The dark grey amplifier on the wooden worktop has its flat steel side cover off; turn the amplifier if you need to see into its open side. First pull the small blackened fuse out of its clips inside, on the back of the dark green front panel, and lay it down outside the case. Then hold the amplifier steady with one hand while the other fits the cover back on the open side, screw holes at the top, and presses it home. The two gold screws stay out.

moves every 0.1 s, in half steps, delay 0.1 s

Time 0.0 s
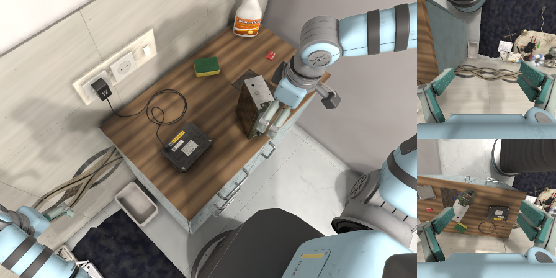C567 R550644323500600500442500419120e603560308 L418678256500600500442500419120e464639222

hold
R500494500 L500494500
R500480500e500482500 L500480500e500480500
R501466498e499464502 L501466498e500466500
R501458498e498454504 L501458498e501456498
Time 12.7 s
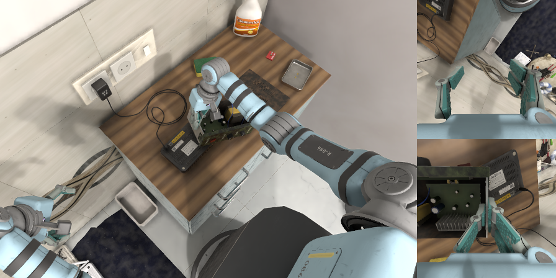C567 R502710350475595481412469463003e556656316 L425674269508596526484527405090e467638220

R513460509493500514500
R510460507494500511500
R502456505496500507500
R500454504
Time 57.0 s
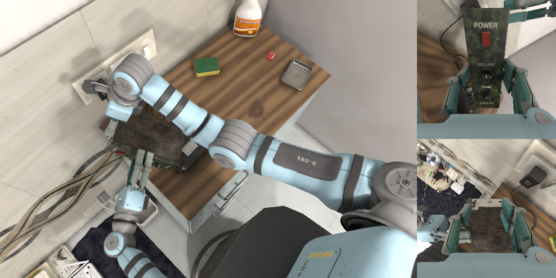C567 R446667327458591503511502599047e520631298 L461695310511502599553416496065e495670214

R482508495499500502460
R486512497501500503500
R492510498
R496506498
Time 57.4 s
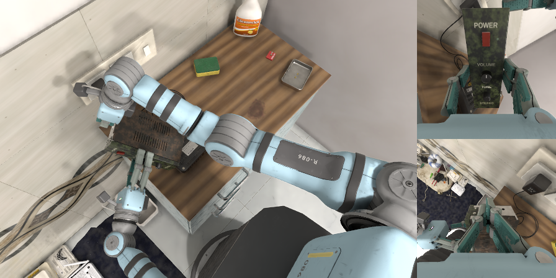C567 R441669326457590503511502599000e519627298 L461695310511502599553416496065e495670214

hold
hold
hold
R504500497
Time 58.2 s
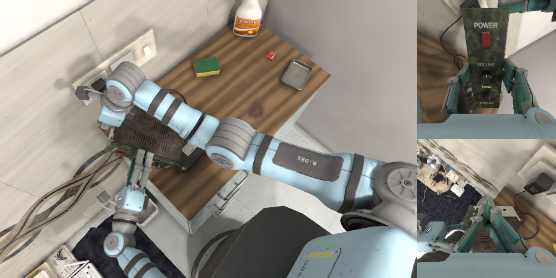C567 R443671326457590503511502599000e520632297 L461695310511502599553416496065e495670214

R513508489498502499500
R513508489
R513510489499500497500
hold
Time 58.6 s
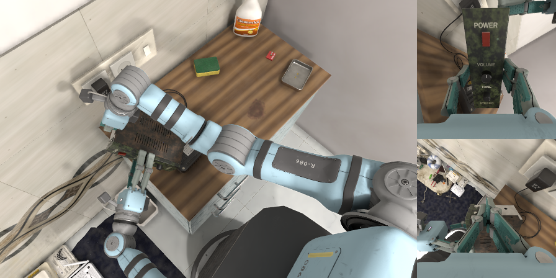C567 R444672325456590504512501599000e521636295 L462695309512502599554416496065e496670214

R510510489
R509508491
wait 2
R509508491
R510510489
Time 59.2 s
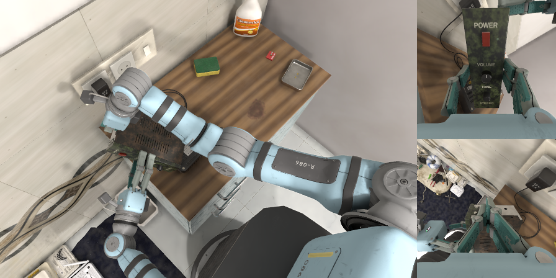C567 R444672325456590504512501599000e521637295 L462696309512503599554416496065e496670214

R513510489
R513510489
R513512489
hold
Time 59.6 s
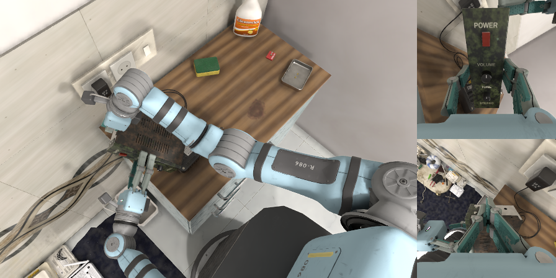C567 R445672324455589505512501599000e522638294 L462696309513503599554416495065e496670213

R511512488
hold
hold
hold
R507508490
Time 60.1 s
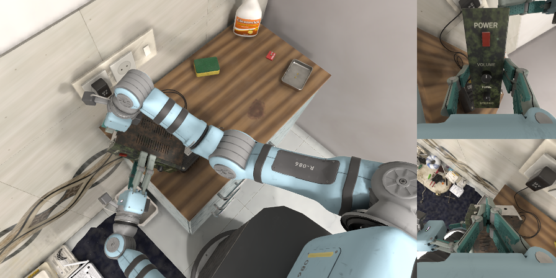C567 R445672324455589505512500599000e522638294 L463696308513503599554416495065e496670213

R504506493
R498500499
R494494503497498496500 L495482506505498498500
R486488509498494499500 L497478505505502503500
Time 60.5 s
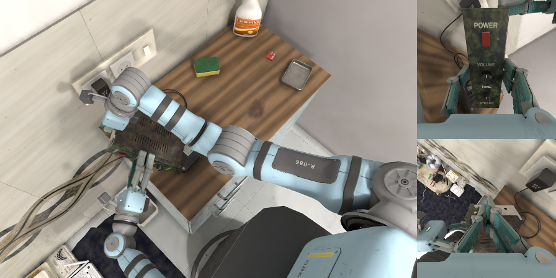C567 R443672325457590504511501599000e521634296 L461695309512503599554416496065e495670214

R483482511500488504500 L500476500502506510500
R485474512503482511500 L502472496498510517500
R485472512505476516500 L500460496496514525500
R485470508505470521500 L500454496497518528500
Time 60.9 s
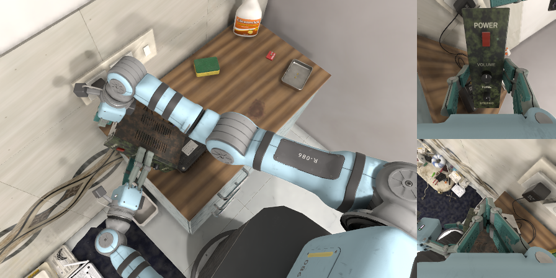C567 R439668328450587499497500600000e520627300 L461690310519513597565424497065e494669214

R489468503504468522540 L497452492494520529500
R495468497502468521540 L497454489493522530500
R499468493502470519540 L497456489493524530500
R506468488502468514540 L499462488493524530500
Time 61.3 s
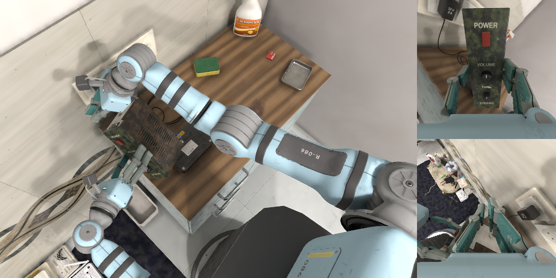C567 R438661328439578488474495596025e523628304 L460682308532530590581442491065e488664217

R516472486500468509540 L502472488495522531500
R528478485501466503540 L504484488495522531500
R539484486502466496525 L502494488495522531500
R545490487503466495500 L499502488494520533500
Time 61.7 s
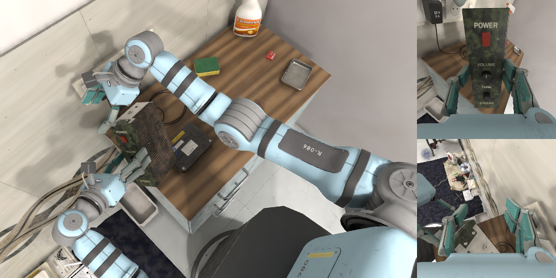C567 R443656326442577474451493587091e524626307 L460679305536547580591463481065e484659220

R549496487501462494500 L496506487495520536500
R553502489501462494500 L493508487496518534500
R556508488500460496500 L489510487496518534500
R556518488497460501500 L487508486496518534500
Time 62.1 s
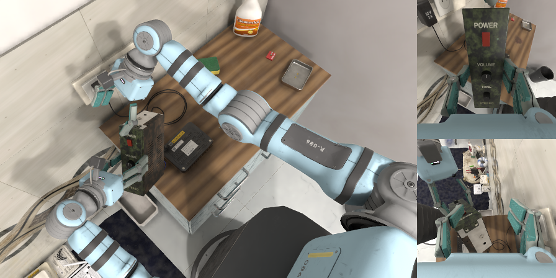C567 R453657324454579460428493569090e527625311 L457682303531564570594489469065e484656223

R554524487495462506500 L484506487496516534500
R549528487494466508500 L483502489496514529500
R540530487493472510500 L485496490497512523500
R528526490493482510500 L488494492499508515500
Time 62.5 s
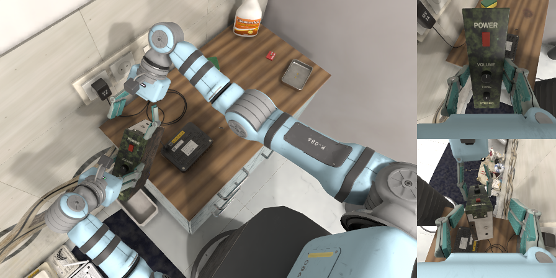C567 R463663322460574446414490550090e531631314 L454684301522574563590509458065e485655225

R519518490495488506500 L492494494502506510500
L497494496503502504500
R505502496
R504500497500500500500
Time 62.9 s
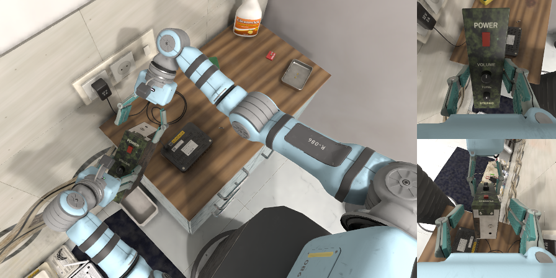C567 R465665321461571442412488546090e533633314 L453684300520576562589513456065e485655226

hold
hold
R501498498
hold
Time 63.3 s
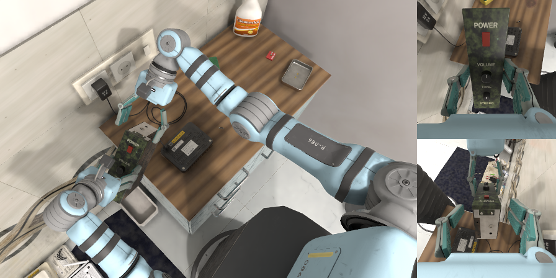C567 R465665321461571442412488546090e533633314 L453684300520576562589512456065e485655226

hold
R500502496500500500490
R497506489
R493512483
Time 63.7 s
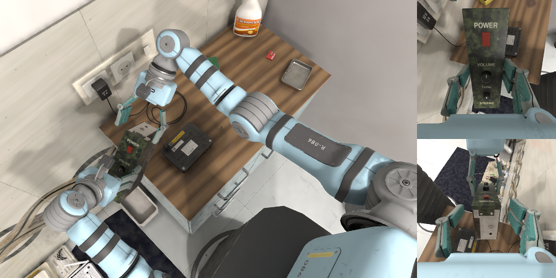C567 R465666320461571442412489546079e532634314 L453684300520576562589512456065e485655226

R490516481499498502500
R487518477
R488520476
R489520478
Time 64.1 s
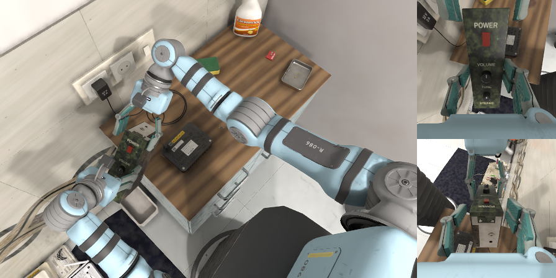C567 R462671315461571441411488545080e531636311 L453684300520576562589512456065e485655226

R492514485
R497508489
R499504493
hold
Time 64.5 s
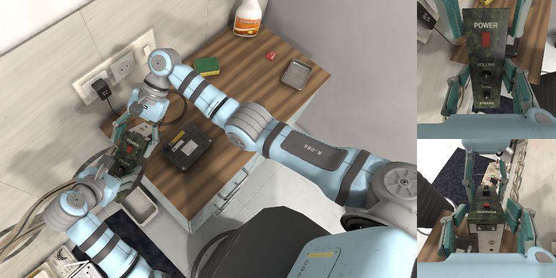C567 R460673313461571441411488545080e530637310 L453684300520576562589512456065e485655226

R501500498
R501498498500500500460
R501498498500498500460
R503498499500500500460
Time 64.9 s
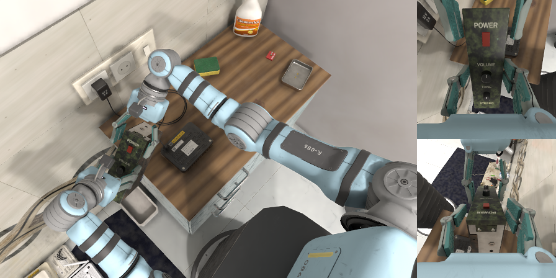C567 R460674313461571441411488544080e530636310 L453684300520576562589512456065e485655226

hold
hold
R502498496500498500460
R501498498500500500490
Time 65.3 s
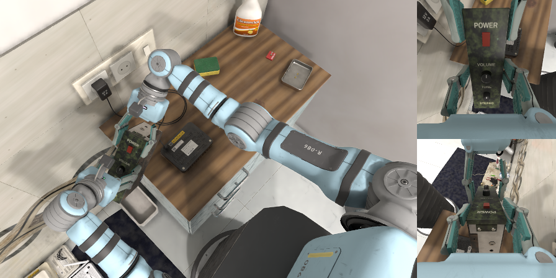C567 R460673313461571441411489544065e530636310 L453684300520576562589512456065e485655226

R502498496500500500490
R502498496500500500490
R502496496
R501494498
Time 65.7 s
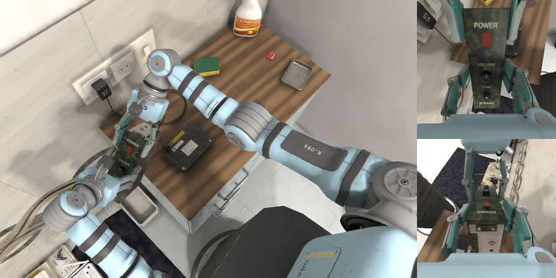C567 R460673313461571441411489545065e530636310 L453684300520576562589512456065e485655225

R501494498
hold
hold
R504492497 L502492496
R504478497e502486501 L502480496e501486498
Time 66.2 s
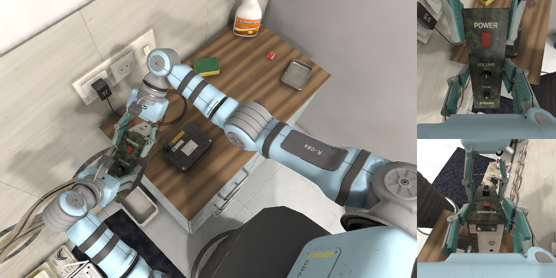C567 R460673313462571441411489545065e530636310 L452683300520576562589512456065e485655225

R503462499e500464500 L502462496e501468498
R503448499e499452502 L501448498e501456498
R504446497e500456500 L504446497e500458500
R504448497e500458500 L502450496e501460498
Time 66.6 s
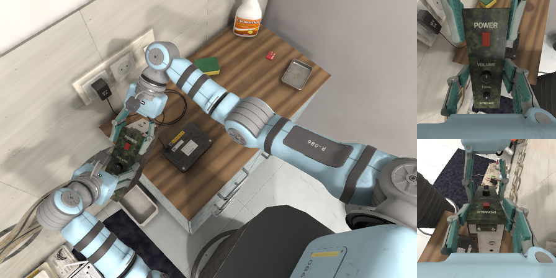C567 R460665313461571441411489545065e530628310 L452675300520576562589512456065e484646226

R503454499e500458500 L502456496e501462498
R501458498e502458501 L501460498e501462498
R503460499e502460501 L501462498e502464496
R503468499e502462501 L502470496e502468496
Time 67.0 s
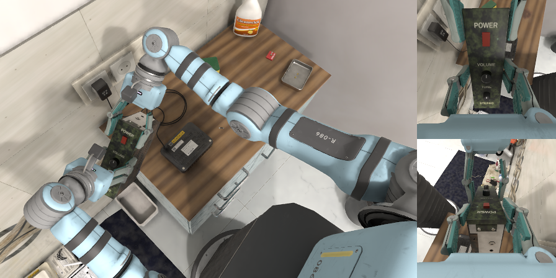C567 R460655313461571441411489545065e530619310 L452666300520576562589512456065e484638226

R503482499e502474501 L502484496e505480496
hold
hold
hold
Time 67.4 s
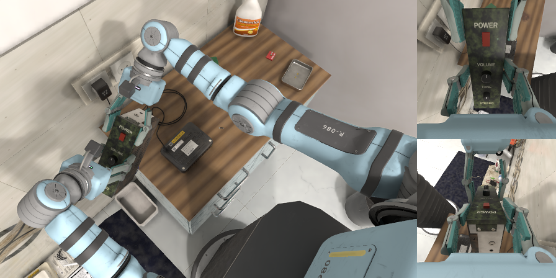C567 R460653313461571441411489545065e530616310 L453663300520576562589512456065e485635225

hold
hold
L502492496500500500500
hold
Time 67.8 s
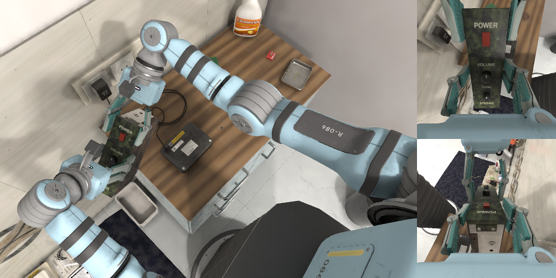C567 R460653313462571441411489545065e530616310 L452663300520576562589512456065e484635226

L502494496
hold
L501500498502500501527
hold
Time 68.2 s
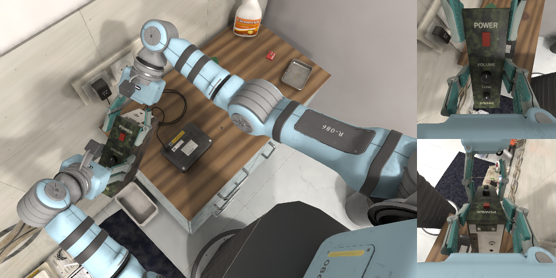C567 R460653313462571441411489545065e530616310 L453663300520576562589512456065e485635226

hold
hold
hold
L503496495
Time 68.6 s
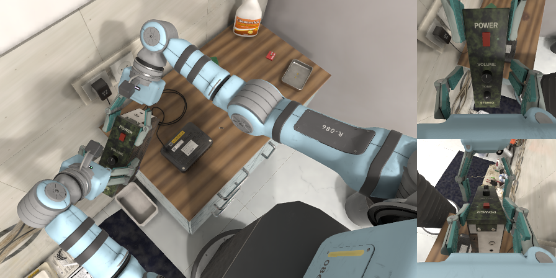C567 R460653313462571441411489545065e530616310 L452663300520576562589512456092e485635225

L500492491502502501500
R504494500 L498482483
R509494505501498503500 L495470475
R519498515504498500500 L493464470
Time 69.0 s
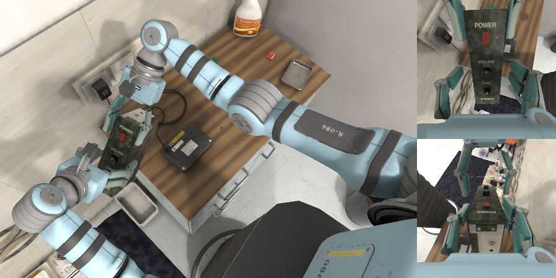C567 R461653314462571441411489544065e530616310 L451660297520575563589513456092e484636224

R530500525508498497500 L491462469
R543502538511496497500 L495468475
R551500549510496498500 L498478483
R557502556511498497500 L500488491
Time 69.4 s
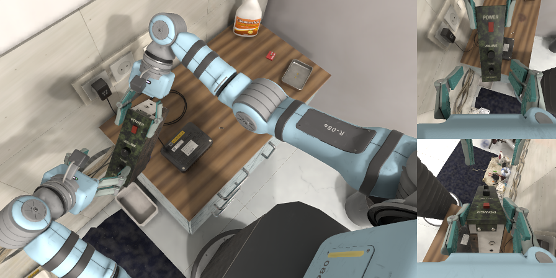C567 R469654322466577447410488541065e534618313 L450653292520575563589513456092e481636221

R559502560511500497500
R558500562510502498500
R554498561506504501500
R556498561506506501500
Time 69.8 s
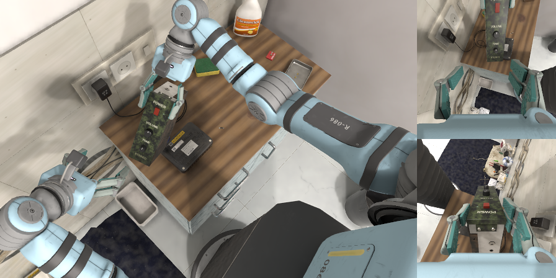C567 R481656336466581453410487541065e541619319 L450653292520575563589513456092e481635221

R556498558507506499500
R558502557507506499500 L502498496
R559504555506506501500
R564510551510504498500
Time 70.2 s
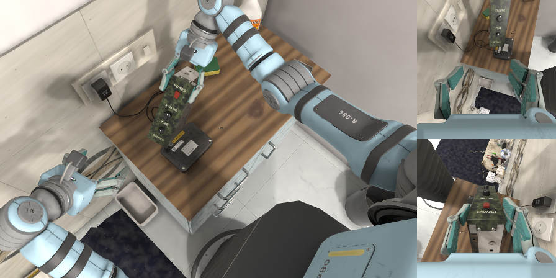C567 R493657349464583458412485545065e550620325 L450653291520575563589513456092e481635221

R566516543509500496500
R568520535507498495500
R569524529507498495500
R571524528507498495500
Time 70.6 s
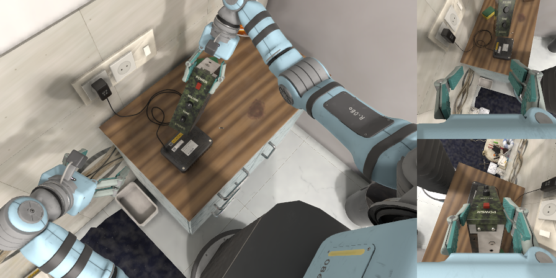C567 R508663358467587463411485544065e559622328 L450653292520575563589513456092e481635221

R573522524505498496500
R575516525
R577512526504502497500
R572508521508498497500
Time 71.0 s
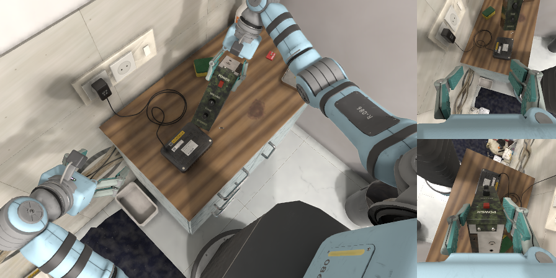C567 R524668364468588465411485543065e571624331 L450653292520575563589513456092e481635221

R568508517511492497500
R562508512513486497500
R554510505514482494500
R543512500515478492500
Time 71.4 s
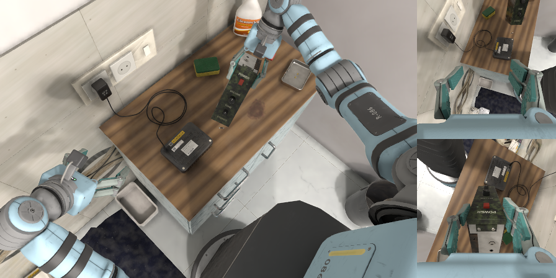C567 R537672367474592471407484533065e580626331 L450653292520575563589513456092e481635221

R535512493515476492500
R530512491515474492500
R526510489514474491500
R524510488512474490500
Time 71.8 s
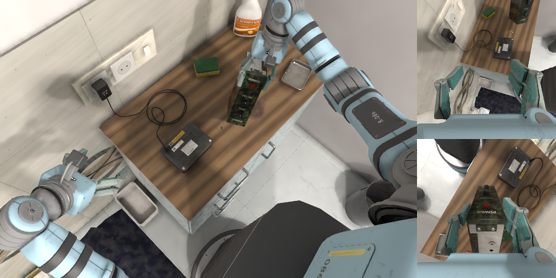C567 R544676366485596477402488513065e585630328 L450653292520575563589513456092e481635221

R523510487512474490500
R521510486512474490500
R519508485514474491500
R516504486511476492500
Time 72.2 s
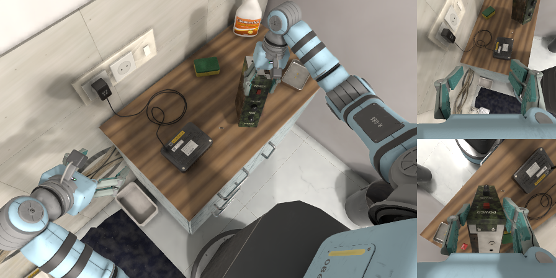C567 R549680363498599485400496492065e588634326 L450653292520575563589513456092e481635221

R513502489508480493500
R511502492507484495500
R507500495505490498500
R505496496505496498500
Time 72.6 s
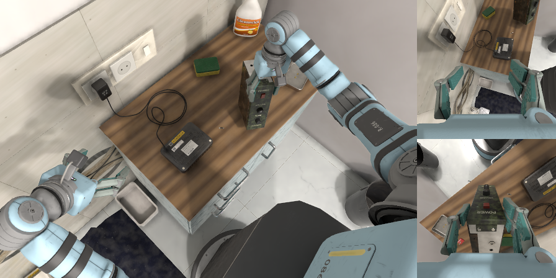C567 R552682362503599489402501479065e589636324 L450653292520575563589513456092e481635221

hold
hold
R499492497504500502500
hold
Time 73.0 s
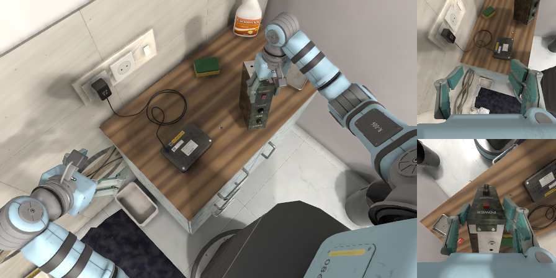C567 R552682361504599490402502479065e590636324 L450653292520575563589513456092e481635221

hold
hold
R500492500504500500500
L499500497
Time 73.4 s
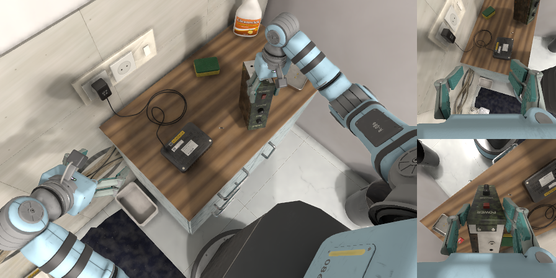C567 R552682362504599491402502479065e590636324 L450653292520575563589513456092e481635221

L497502496
R499494497 L497502496
hold
hold
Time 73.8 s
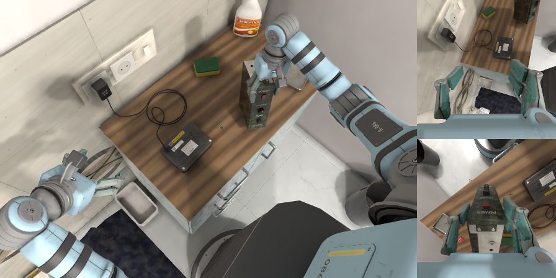C567 R552682361504599491402502479065e590636323 L450653292520575563589513456092e481635221

hold
R502494496504500500500
R501498494506498501500
R502504492508498502500
R504508488508500502500
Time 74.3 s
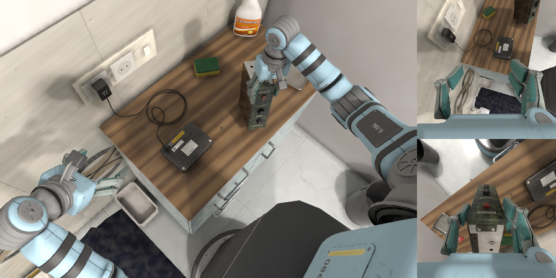C567 R552683361503600493402502478065e592637323 L450653292520575563589513456092e481635221

R505510487509500500500
R505512482509500500500
R503512481510498503500
R506508480510498503500
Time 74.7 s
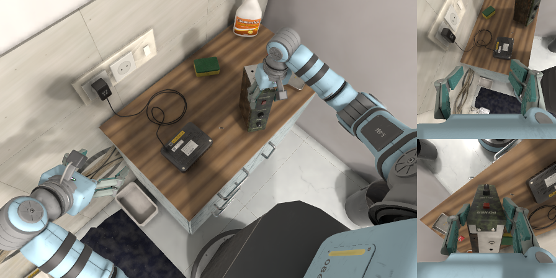C567 R553687358502600500403502478065e597639319 L450653292520575563589513456092e481635221

R506506480512500502500
R503506481511500501500
R503506481510500503500
R504504484508500502500
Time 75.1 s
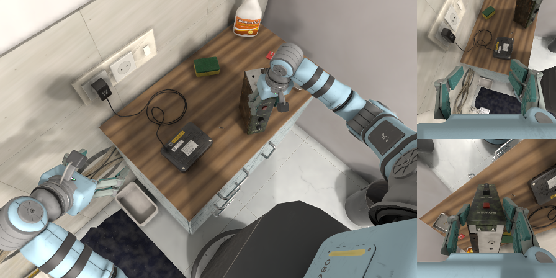C567 R554690354501600509402502478065e603641316 L450653291520575563589513456092e481635221

R504504488
R503502490503500499500
R502502492503500499500
hold
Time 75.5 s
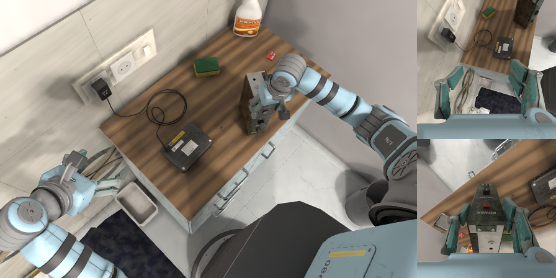C567 R554691352499599513402502478065e606642314 L450653291520575563589513456092e481635221

hold
R502500496
R503500495500500500500
R503502495
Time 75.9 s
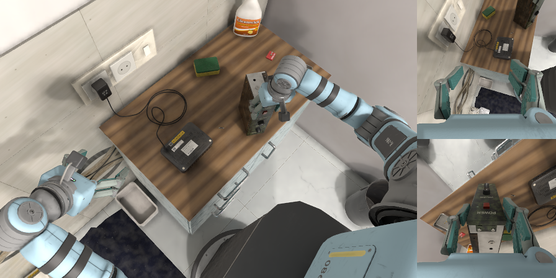C567 R555691352499599513402502478065e607641314 L450653291520575563589513456092e481635221

R503502495500498500500
R503502495500498500500
R502500496500500500500
hold
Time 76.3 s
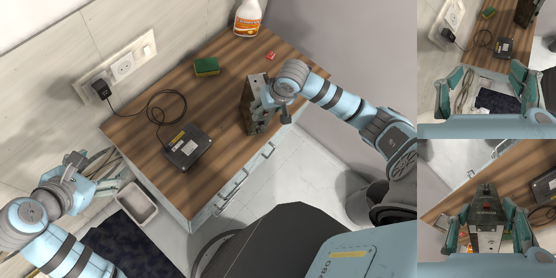C567 R555692351498599515402501478065e609641313 L450653291520575563589513456092e481635221

R501504498496500498529
hold
hold
hold
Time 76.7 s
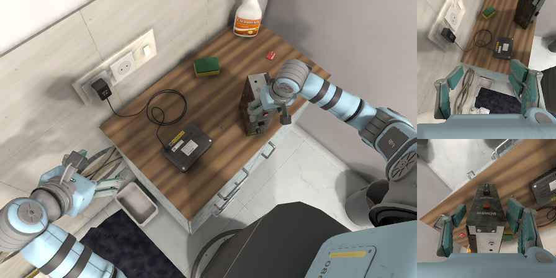C567 R555692351498599514402501478095e608641313 L450653291520575563589513456092e481635221

R500498500
hold
hold
hold
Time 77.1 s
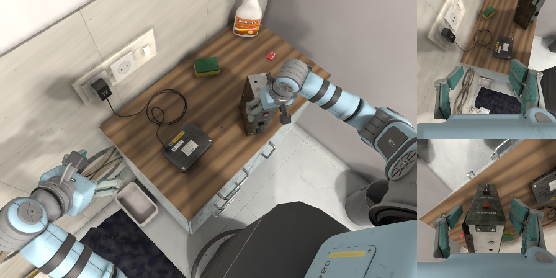C567 R555692351498599514402501478094e608641313 L450653291520575563589513456092e481635221

hold
hold
hold
hold
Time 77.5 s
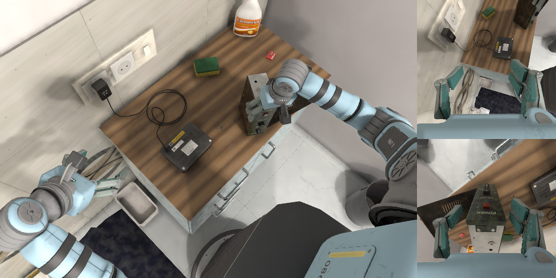C567 R555692351498599514402501478094e608641313 L450653291520575563589513456092e481635221

hold
hold
hold
hold
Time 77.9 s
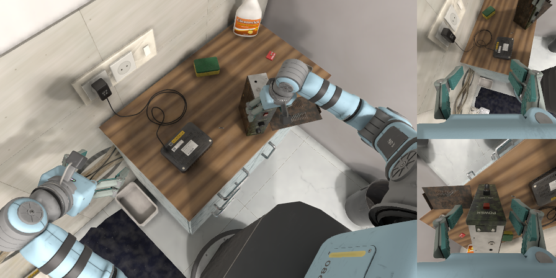C567 R555692351498599514402501478094e608641313 L450653291520575563589513456092e481635221

hold
hold
hold
R501492498
R501484498
